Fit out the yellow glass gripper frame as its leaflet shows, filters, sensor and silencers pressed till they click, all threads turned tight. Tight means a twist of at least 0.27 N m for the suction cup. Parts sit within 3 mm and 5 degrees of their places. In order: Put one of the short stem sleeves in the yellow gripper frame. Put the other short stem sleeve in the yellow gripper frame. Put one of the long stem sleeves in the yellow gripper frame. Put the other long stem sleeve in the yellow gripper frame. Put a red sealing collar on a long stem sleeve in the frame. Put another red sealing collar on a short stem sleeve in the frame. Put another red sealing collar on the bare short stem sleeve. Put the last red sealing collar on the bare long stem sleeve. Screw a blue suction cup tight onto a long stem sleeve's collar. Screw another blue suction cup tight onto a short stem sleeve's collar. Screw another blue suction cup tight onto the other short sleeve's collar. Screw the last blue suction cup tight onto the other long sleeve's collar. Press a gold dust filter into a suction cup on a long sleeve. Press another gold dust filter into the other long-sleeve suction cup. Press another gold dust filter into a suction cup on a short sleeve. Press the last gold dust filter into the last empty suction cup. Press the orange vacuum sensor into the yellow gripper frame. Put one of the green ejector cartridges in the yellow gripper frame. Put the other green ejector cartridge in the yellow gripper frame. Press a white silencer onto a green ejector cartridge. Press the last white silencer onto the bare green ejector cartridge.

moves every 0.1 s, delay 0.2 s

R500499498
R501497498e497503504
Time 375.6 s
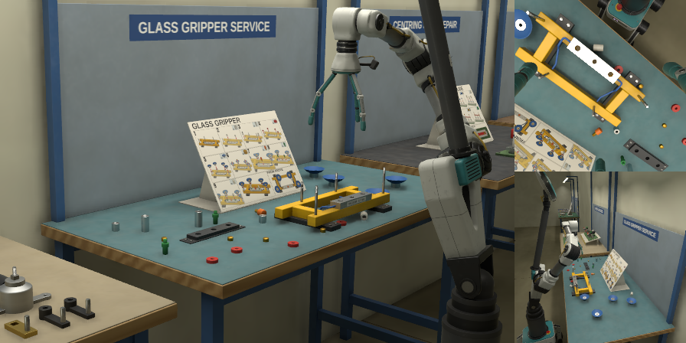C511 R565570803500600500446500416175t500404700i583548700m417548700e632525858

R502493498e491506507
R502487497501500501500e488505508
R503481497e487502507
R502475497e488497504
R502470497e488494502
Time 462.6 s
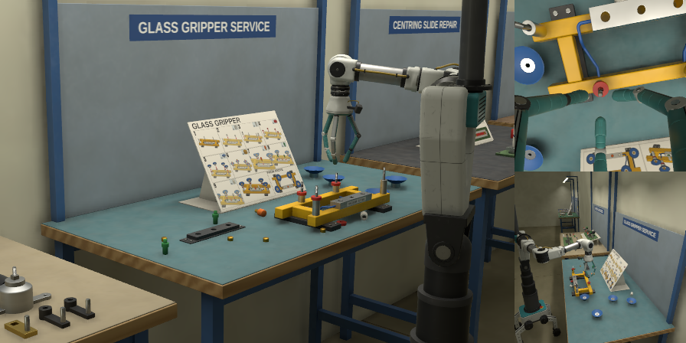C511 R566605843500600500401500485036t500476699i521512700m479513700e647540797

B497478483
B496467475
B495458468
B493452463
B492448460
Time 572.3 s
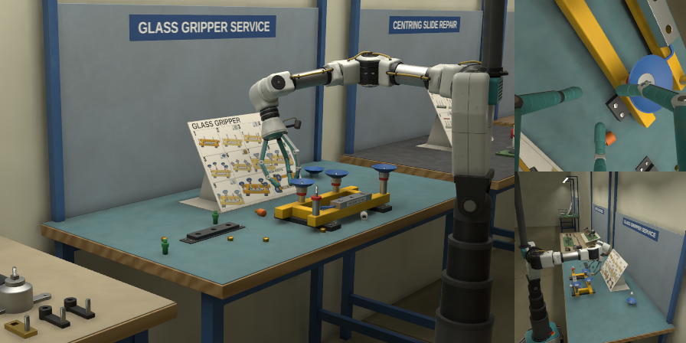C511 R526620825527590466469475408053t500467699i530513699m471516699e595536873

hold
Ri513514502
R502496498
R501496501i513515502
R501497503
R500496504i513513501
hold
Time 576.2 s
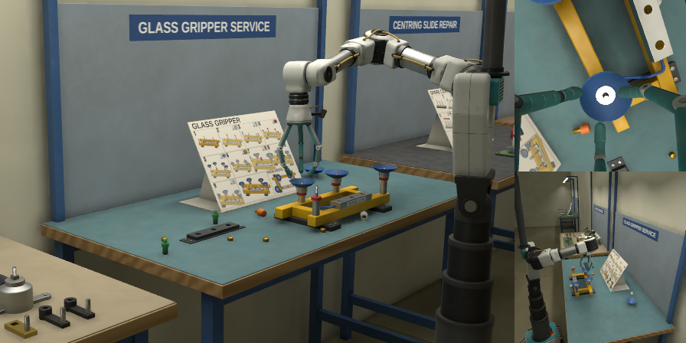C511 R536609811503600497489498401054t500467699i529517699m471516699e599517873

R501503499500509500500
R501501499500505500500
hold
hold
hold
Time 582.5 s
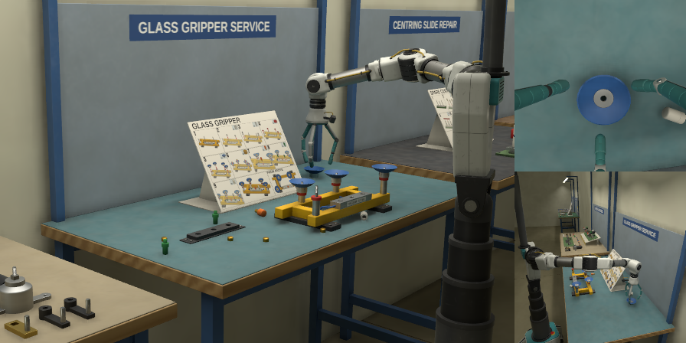C511 R559628947501600499401500485091t500448700i545526699m455526699e636533900

hold
hold
hold
R501497497
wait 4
R498504498501499501500
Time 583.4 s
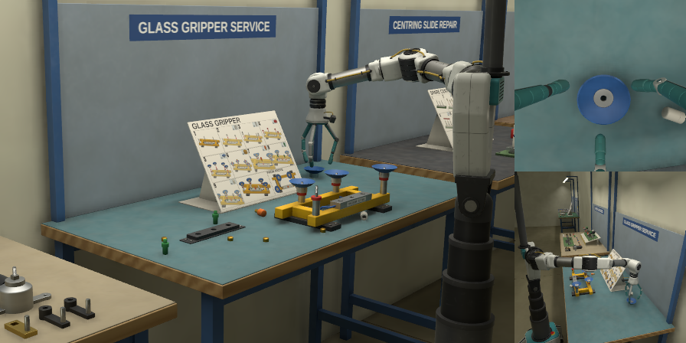C511 R559628946501600500401500485091t500448700i545526699m455526699e636533900

R496511498
R496517497
R497519498
R499520498
R501518499
R501512498
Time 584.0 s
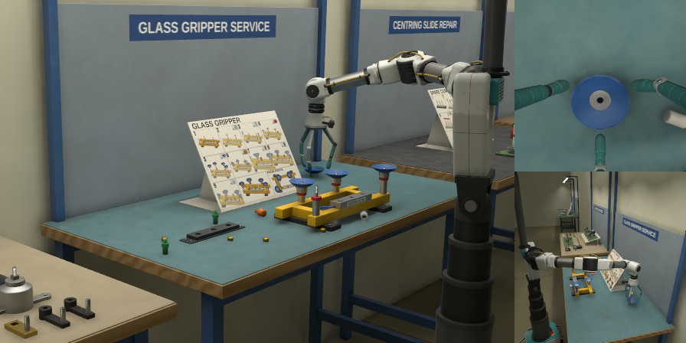C511 R557634946500600500401500484091t500448700i545526699m455526699e635536900

hold
hold
Rt500503499i497498500m503498500
Rt500508499i493496500m507496500
Rt500501500i499499500m501499500
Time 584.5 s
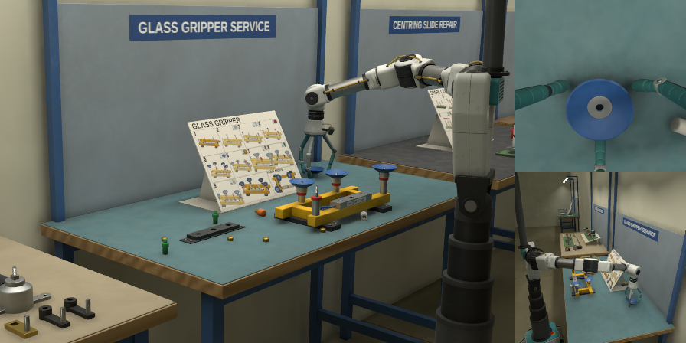C511 R557639946500600500401500484091t500448700i545526699m455526699e634539899

Rt500505500i493496500m507496500
Rt500502500i498499500m502499500
Rt500505500i496498500m504498500
Rt500505500i496498500m503498500
Rt500502500i497498500
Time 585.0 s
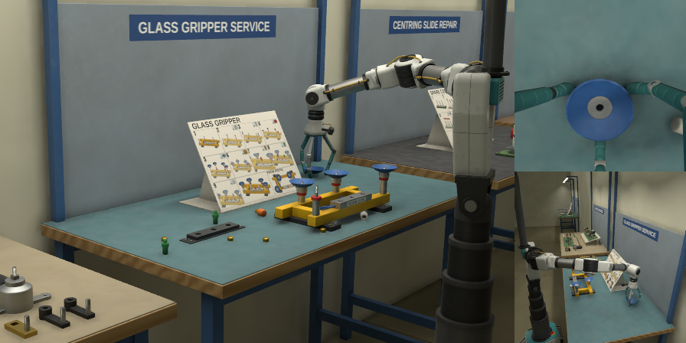C511 R557639946500600500401500484075t500455699i538522699m462522699e634539899

Rt500506499i491495499m509495499
Rt500501500i499499500m501499500
Rt500506499i494496499m506497499
Rt500499501i503502501m497502501
hold
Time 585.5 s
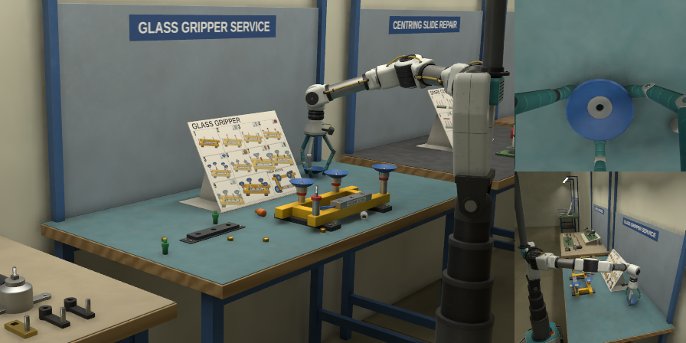C511 R557639946500600500401500484062t500461699i532518699m468518699e634539899

hold
R501492498
R501485498e497495499
R501479498e498491499
R501476497500499500500
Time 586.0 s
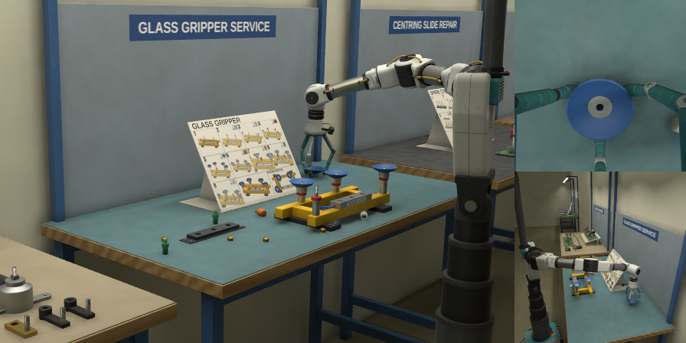C511 R557638946500600500401500484066t500460700i534520700m466520700e634538899

R501472490500498500500
R500468481500497500500
R499471463500494500500
R498476448500491500500
R498482438500488500500e517486503
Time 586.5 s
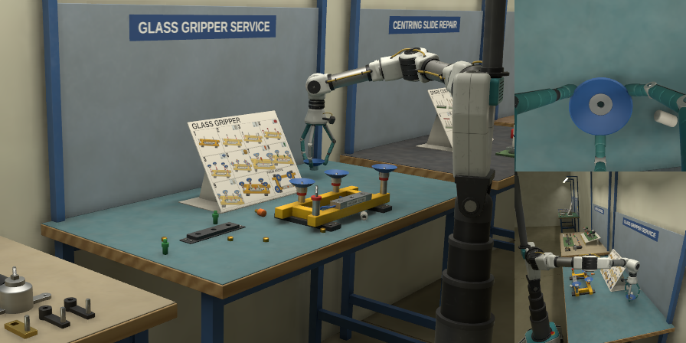C511 R557627943500600500402500482066t500460700i534520700m466520700e637533900

R498485434500486500500
R498486433500484499500
R497487433499483499500
R497487433499481499500e500491498
R497486433499481500500
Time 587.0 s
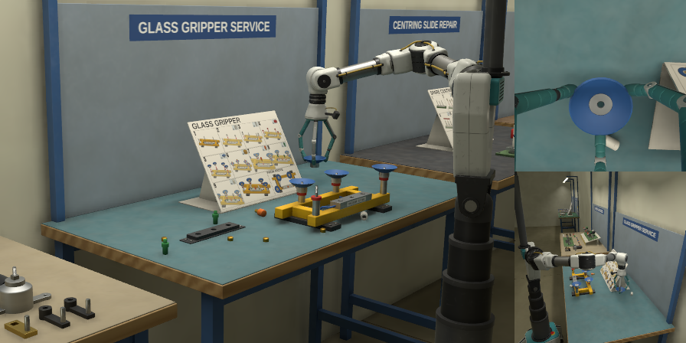C511 R555620916500600501407500463066t500460700i534520700m466520700e644527901

R497486433499480500500
R497486433499479500500
R497487433499478500500e488492495
R498487433500478500500e484490493
R498486433500477500500e480489491
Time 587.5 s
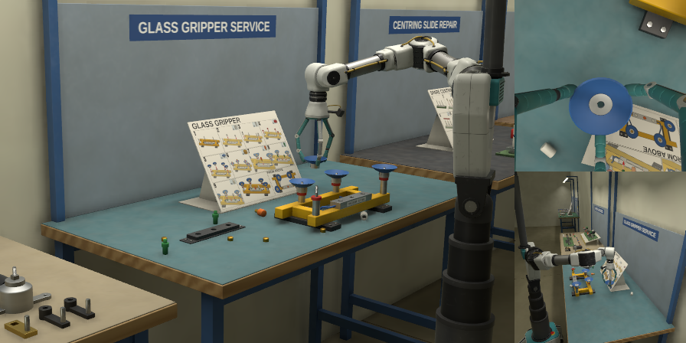C511 R553615888499600501422500437066t500460700i534520700m466520700e643523900

R497486433500477499500e480490491
R497487434499477499500e477490489
R497487434499477499500e474490487
R497487433499477500500e473489485
R498487433500477500500e471490483
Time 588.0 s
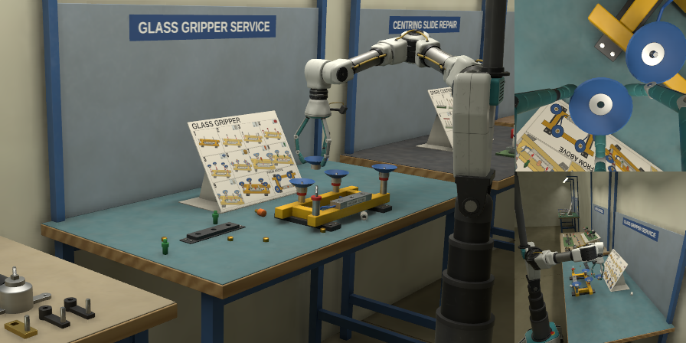C511 R551610859500600501448501414066t500460700i534520700m466520700e634518896

R498487433500477500500e470490481
R497487434500478500500e468490478
R497487433499478500500e467490475
R497487433499479500500e467490473
R498487433499480500500e466492470
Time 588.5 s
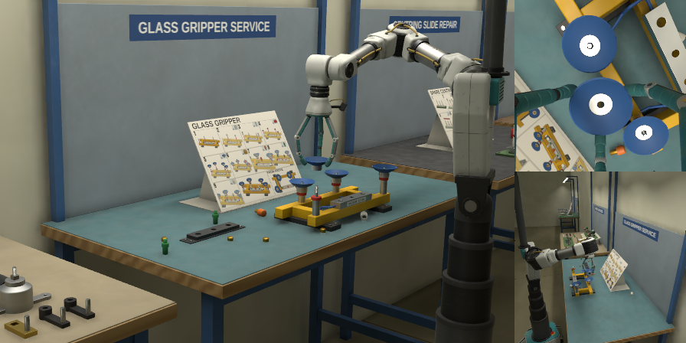C511 R549605831500600501480501402066t500460700i534520700m466520700e620512888

R497486433500481500500e466492468
R498487433500481500500e467493466
R497487434500482500500e467493462
R497487434499484500500e469493460
R497488434499485500500e471494459
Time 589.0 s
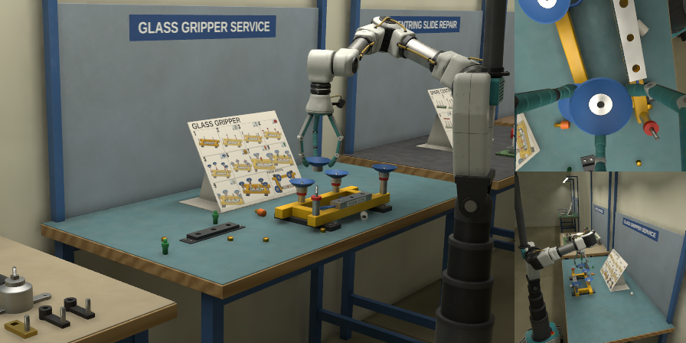C511 R547599802500600501510501401066t500460700i534520700m466520700e604507874

R498493438499487500500
R499500444500489500500
R499510460500492500500
R499517477
R500514490
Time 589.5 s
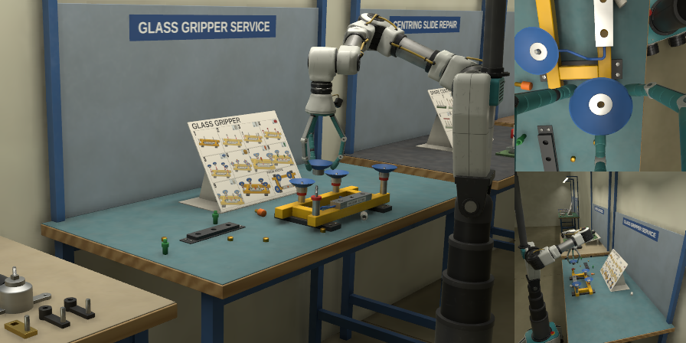C511 R545597776500600501530501405066t500460700i534520700m466520700e590505855

R501508497
hold
hold
hold
hold
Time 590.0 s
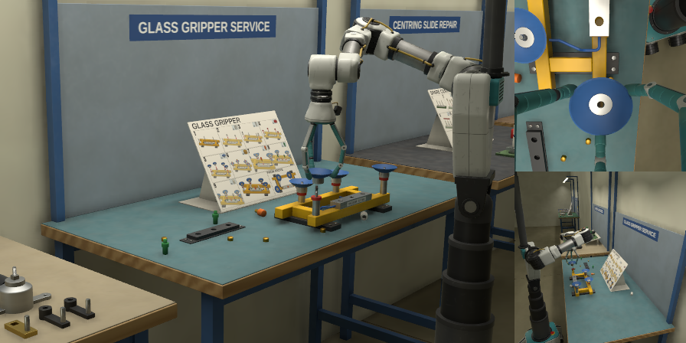C511 R545601772500600501533501405066t500460700i534520700m466520700e587508851

hold
hold
R500499499
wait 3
R500503499
R499506499
R499508499
R499508499e498503499
R500512498e497506499
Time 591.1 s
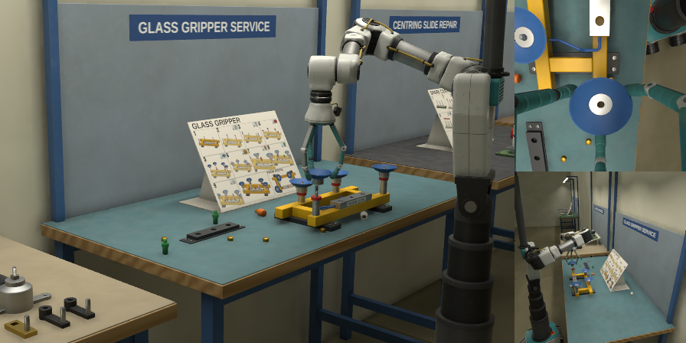C511 R545603773500600500532500405066t500460700i534520700m466520700e587509851

R500516498e497508500
R501519498e496511500
R500518499e497509501
R501512499
hold
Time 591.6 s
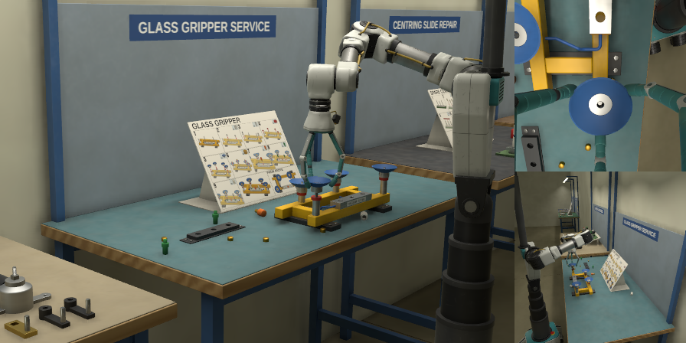C511 R544609772500600500533500405066t500460700i534520700m466520700e585512851

hold
hold
hold
Rt500495500i505502500m495503500
Rt500489500i509505500m491505500
hold
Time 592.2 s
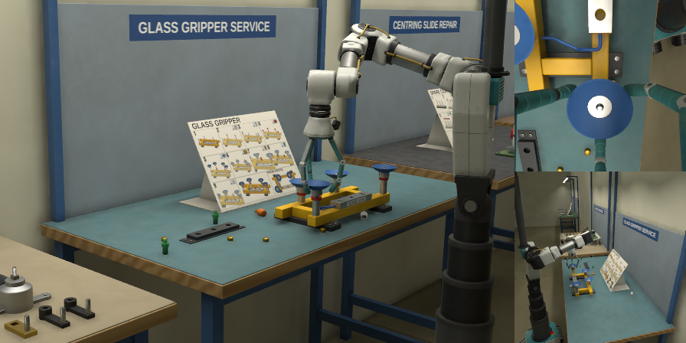C511 R545612773500600500532500405067t500460700i534520700m466520700e585513851

hold
Rt500499500
hold
R500495499
R500488499
R500482499
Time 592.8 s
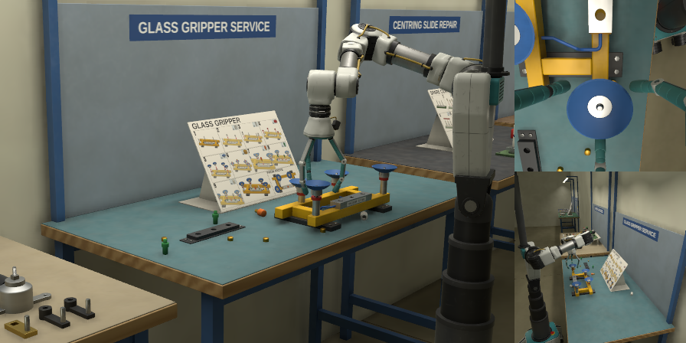C511 R545612773500600500532500405087t500449700i543525700m457525700e585513851

R501480498
R501484498500488499500t500506500i495497500m505497500
R501490498500467500500t500511500i490494500m510494500e501504504
R501496499500448500500t500512500i490494500m510494500e499510505
R501498499500438500500t500506500i496498500m504498500e499513507
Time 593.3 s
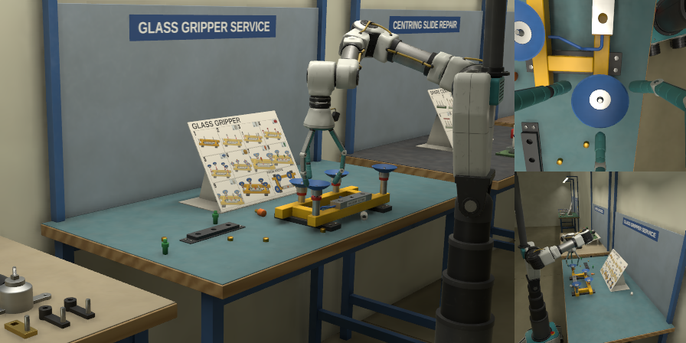C511 R544605772500600500540500408081t500453700i541524700m459523700e586511851

R501499499500435500500t500510498i488493497m512493497
R500499498500435500500t500502500i498499500m502499500e498514505
R500500499500435500500t500505499i493496499m507496499
R500499499500434500500t500517496i480489495m520489495
R501499499500434500500t500504499i495497499m505497499e498513503
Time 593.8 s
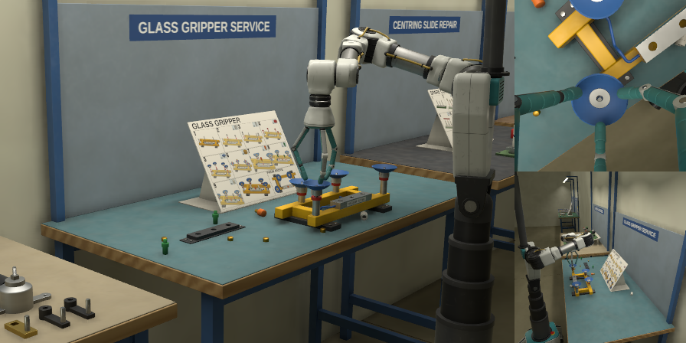C511 R545605773500600500597500476054t500466699i528516699m472516699e585516853

R501499498500434500500t500496502i506503502m494503502
R501499498500434500500e499508502
R501500498500434500500
R500502499500446501500
R500507499500467501500
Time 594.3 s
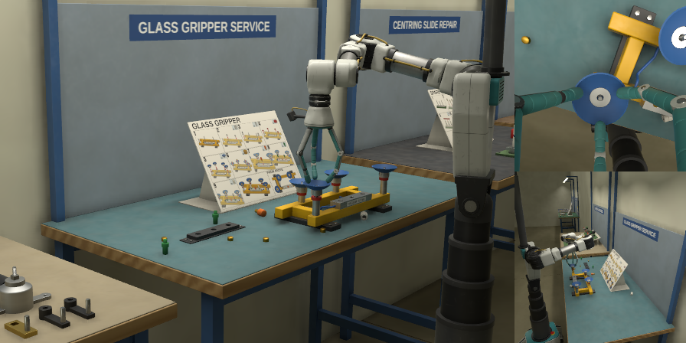C511 R545605772501600500573500568051t500467700i528516700m472516700e584521854

R500509499500499500500
R501507499500533500500e500498499
R501503498500557500500t500498500i501501500m499501500e501493499
R501503498500570500500m498501500
R501503499500574499500t500496500i502502500e501492498
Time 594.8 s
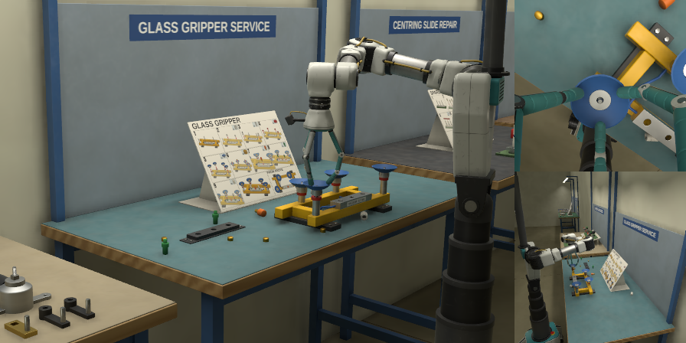C511 R544607773500600500563500578050t500469699i528515699m473516699e584524855

R501502499500575499500m497501501
R501502499500575499500t500495501i502503501m496501501e502487497
R501502499501575499500i503503501m496502501
R501502499501575499500i503504501
R501502499500575500500t500494502m495503501e502487496
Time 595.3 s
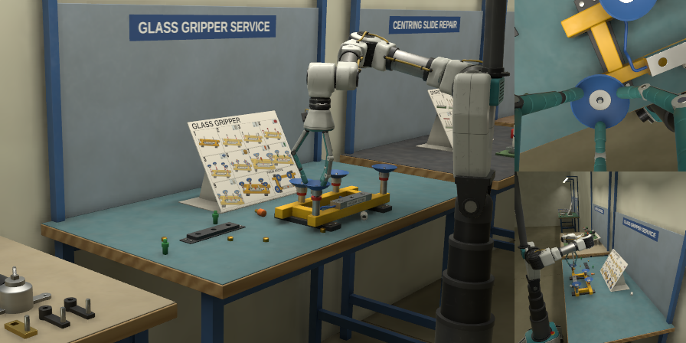C511 R544607772500600499598500481049t500469699i527515699m473516699e584519854

R501502499500575500500i504504501
R501502499500575500500
R501503499500575499500t500493501i504504501m495503501e502487495
R501503499500576499500t500493501i504505501
R501503499500576499500t500492501i505505501e503484494
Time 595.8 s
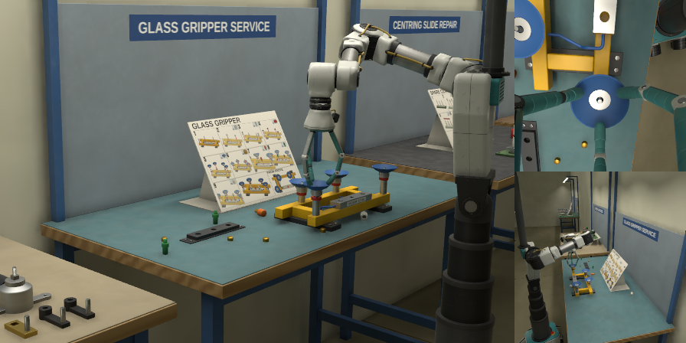C511 R544607772499600500528500404050t500469699i528515699m472516699e585513852

R501503499500575500500m494504501
R501503499500575500500t500492501e504483493
R502503499500575500500t500491501i506505502
R502503499500575500500m494505501e505481491
R502503499500575500500i506506502
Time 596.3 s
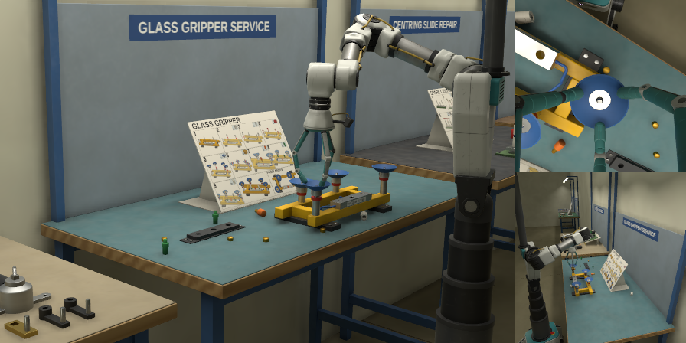C511 R544607772500600500426500433050t500468699i527516699m472516699e586506849

R502503499500575499500t500490502i507506502e505480488
R502503499500576499500m493505502
R501503499500576500500t500489502e506478484
R502503498500575500500e507476481
R502503498500575500500t500488501i508506501
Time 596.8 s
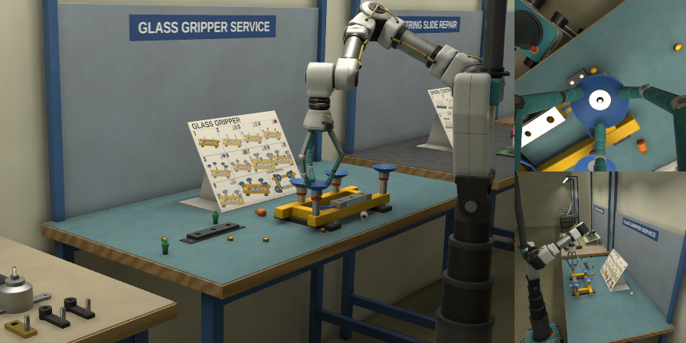C511 R544607773500600500407500536051t500469699i528516699m472516699e589497844

R501503498500575500500m492505501e508476476
R501503498500562500500i508507501
R501503498500539500500t500488501
Rt500487502m491505502
hold
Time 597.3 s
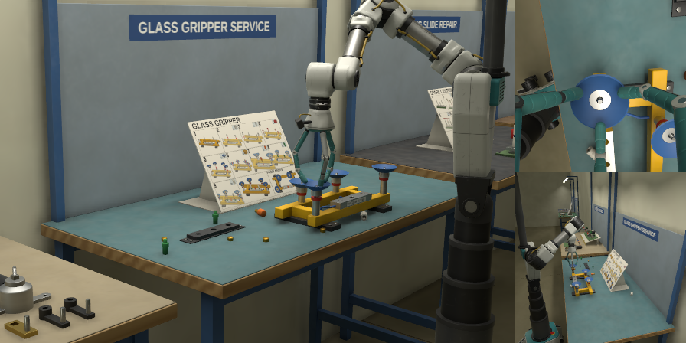C511 R544607773500600500482500598051t500468699i528516699m472517699e592487835

hold
Rt500487502i509507502m491506502
Rm490506502
R501499498
R501496498500496499500t500486502m490507502
R501495498500476499500i509507501
R501498498500453500500t500489501e494516517
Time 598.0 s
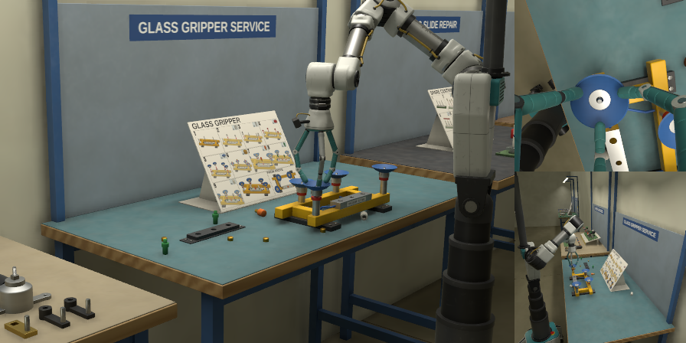C511 R544607773500600500491500600052t500467700i528516700m472516700e593485834

R501499499500436500500t500506499i501500500m498501500
R501499499500429500500t500511498i494495499m506496498e492524521
R501499499500427500500t500511498i493494499m508495498
R501499499500426501500i494496499e493524518
R500499499500426501500t500502500m503498500
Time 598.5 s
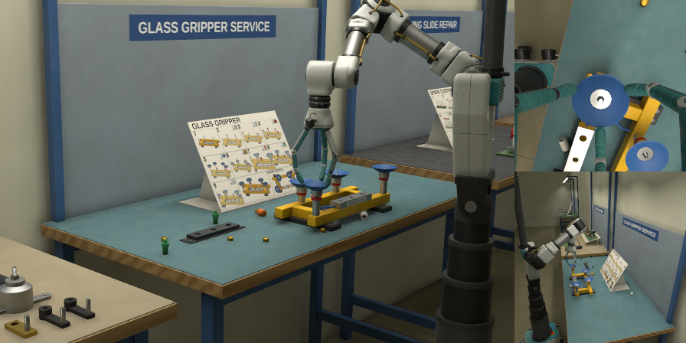C511 R545606772500600500431501573067t500461700i535521701m465521701e591492840

R500499498500426500500i499499500
R501500498500426500500e494522512
R500500499500427500500
R501499499500427500500
R501499499500426500500e496520510
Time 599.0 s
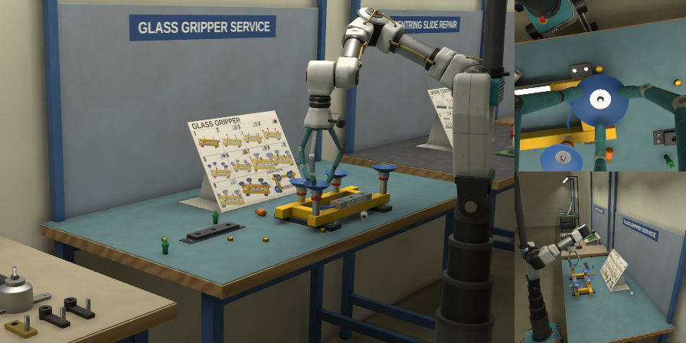C511 R545606772500600500404500471054t500466699i529517700m471517700e588502848

R501500499500426500500
R500500498500426501500e496518506
R501500498500426501500
R501499498500426501500e497516505
R501499499501426500500
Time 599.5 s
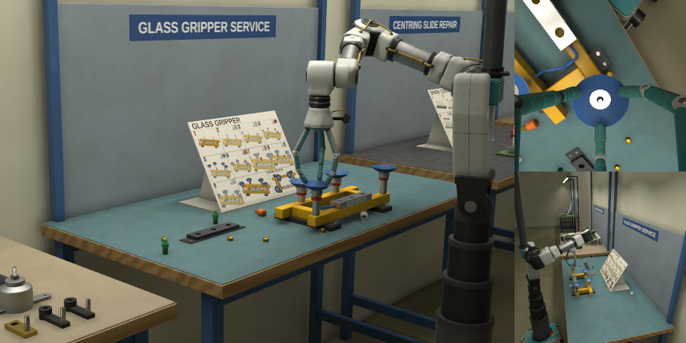C511 R545606773500600499483499401054t500466699i529517700m471517700e586511852

R500499499501426500500e497514503
R500499499501427500500
R501500498500427500500e498512503
R501499498500426500500
R501499499500426500500
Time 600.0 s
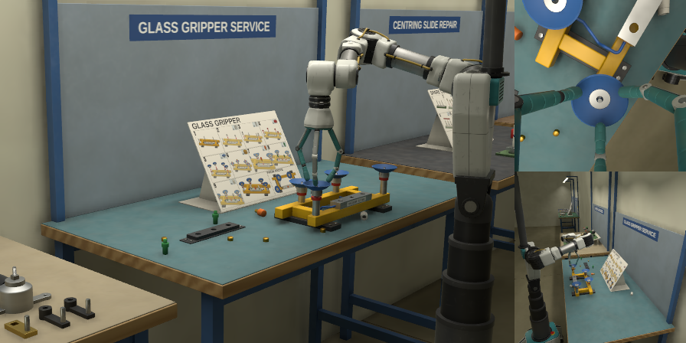C511 R545606773500600500581500441054t500466699i529517700m471517700e585517853

R500499499500426500500e499512504
R500500499500426500500
R500500499500426500500
R501500498500430500500e500510504
R501503498500451500500
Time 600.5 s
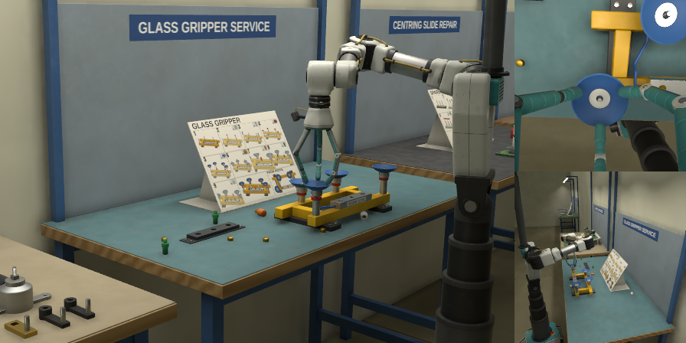C511 R545606773500600500589500546054t500466699i529517700m471517700e584522854

R501506499500478500500
R501506499500516500500
R501504499500546500500
R501504499500565500500e501495500
R500503499500573500500e501493499
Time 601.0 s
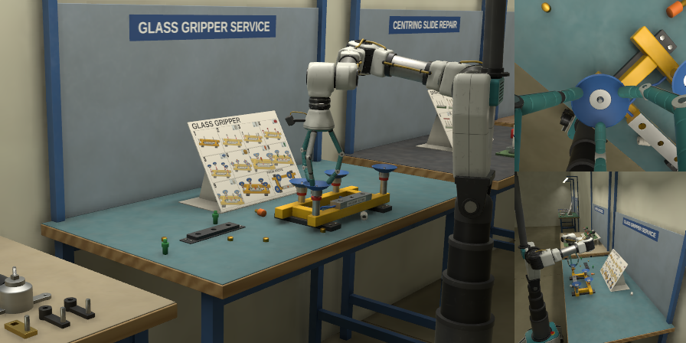C511 R545607773500600500549500587052t500468699i529516699m472516699e583525855

R500503499500575500500t500497501i501502501m497501501
R501503499500575500500e501491498
R501503499500575499500
R501503499500575499500t500496501i503502501m497501501e501488496
R501503499500575499500t500496501i503503500m496502500
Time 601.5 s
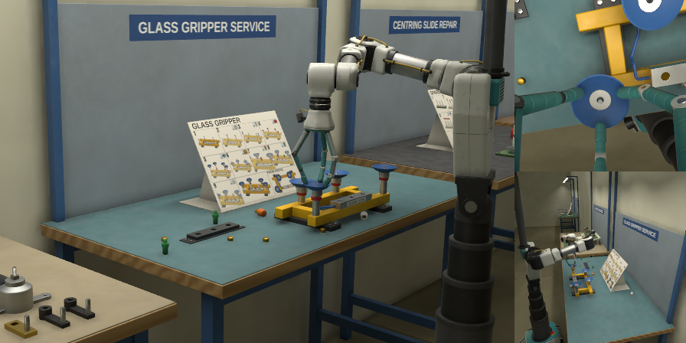C511 R544607773499600500600501503050t500469699i527516699m473516699e584522855

R501503499500575499500t500495501
R501503499500576499500i504503500e502488497
R501503499500576499500t500494501i504503501m496502501
R501503499500575499500i504503501m496502501
R501503499500575500500m495502501e502488496
